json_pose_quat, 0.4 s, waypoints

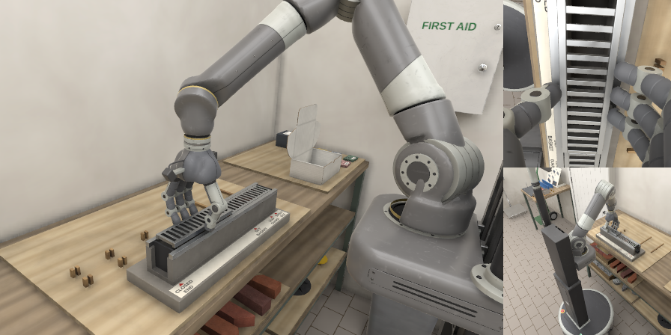R 525 125 149, 0 0 -100, 100 -4 0, 55, tips 0 -41 176, 30 37 178, 0 37 178, -30 37 178. Base. Camera 76 672 542, 46 -82 -35, -86 -51 7
{"arm": {"position": [0.525, 0.125, 0.149], "rotation": [0.000, -0.723, -0.691, -0.001], "gripper": 0.055, "thumb": [0.000, -0.041, 0.176], "index": [0.030, 0.037, 0.178], "middle": [0.000, 0.037, 0.178], "ring": [-0.030, 0.037, 0.178]}, "base": [0.000, 0.000, 0.000]}

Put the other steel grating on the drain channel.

{"arm": {"gripper": 0.066, "thumb": [0.000, -0.046, 0.176], "index": [0.030, 0.043, 0.178], "middle": [0.000, 0.044, 0.178], "ring": [-0.030, 0.044, 0.178]}}
